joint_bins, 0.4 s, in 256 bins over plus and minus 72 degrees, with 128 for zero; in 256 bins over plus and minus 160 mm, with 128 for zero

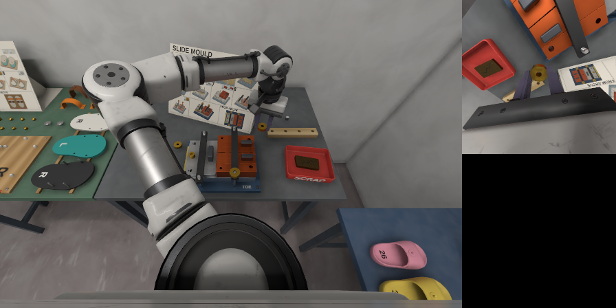R joints -41 105 93 108 -103 -83 -45, 704 -111 139, 1 1 -100, 37 93 1, 31. Torso joints 648. Base. Head 0 54. Camera 243 0 609, 58 0 -81, 0 -100 0

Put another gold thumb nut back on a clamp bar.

120 133 128 125 122 128 54 1 128 128 128 128 128 128
